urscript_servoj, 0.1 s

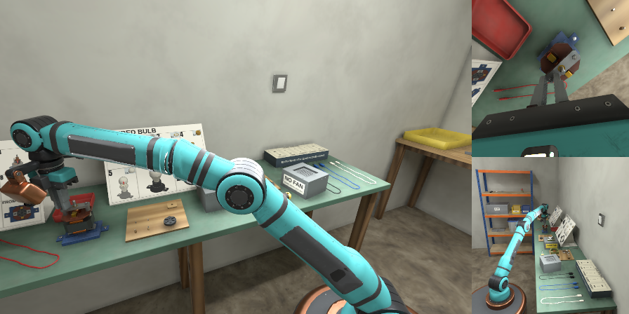R joints -40 43 40 0 96 -86, 817 632 122, 0 0 -100, -81 -59 -1, 15. Camera 63 644 521, 66 -65 -39, -69 -72 2
servoj([-0.6965, 0.7569, 0.6912, 0.0000, 1.6821, -1.5047])
rq_move(221)

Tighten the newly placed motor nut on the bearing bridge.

servoj([-0.6960, 0.7613, 0.6830, 0.0030, 1.6890, -2.1855])
